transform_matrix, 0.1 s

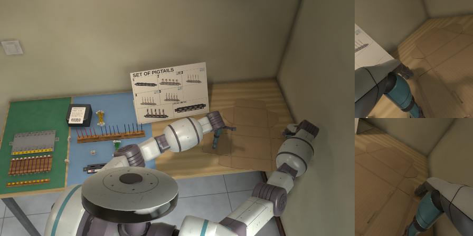R 934 -508 834, -12 -2 -99, 98 17 -12, 119, tips 21 -14 152, 30 130 154, 6 130 154. L 865 -119 835, -12 -1 -99, -98 -17 12, 119, tips 21 14 152, 30 -130 154, 6 -130 155. Base. Camera -302 -231 2403, 61 17 -78, 28 -96 1
right matrix: -0.176 0.977 -0.120 0.934 0.984 0.174 -0.021 -0.508 0.001 -0.122 -0.993 0.834; gripper: 0.119; thumb: 0.021 -0.014 0.152; index: 0.030 0.130 0.154; middle: 0.006 0.130 0.154
left matrix: 0.166 -0.978 -0.122 0.865 -0.986 -0.166 -0.012 -0.119 -0.009 0.122 -0.992 0.835; gripper: 0.119; thumb: 0.021 0.014 0.152; index: 0.030 -0.130 0.154; middle: 0.006 -0.130 0.155
base: 0.000 0.000 0.000

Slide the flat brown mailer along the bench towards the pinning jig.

right matrix: -0.176 0.977 -0.117 0.931 0.984 0.174 -0.022 -0.509 -0.001 -0.119 -0.993 0.823; middle: 0.006 0.130 0.155
left matrix: 0.167 -0.979 -0.120 0.862 -0.986 -0.167 -0.014 -0.119 -0.007 0.121 -0.993 0.824
